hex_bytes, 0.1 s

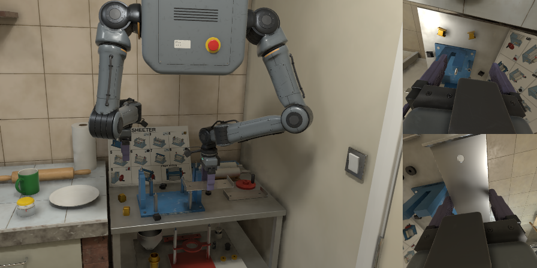R 50 617 1358, 0 100 0, 25 0 -97, 80. L -314 542 1463, 0 100 0, -26 0 96, 94. Base. Camera 761, 1 29 96, 100 -4 0

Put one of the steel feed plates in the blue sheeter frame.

6C77FE7FE7FE7F97F6426800800800800800800000800800800
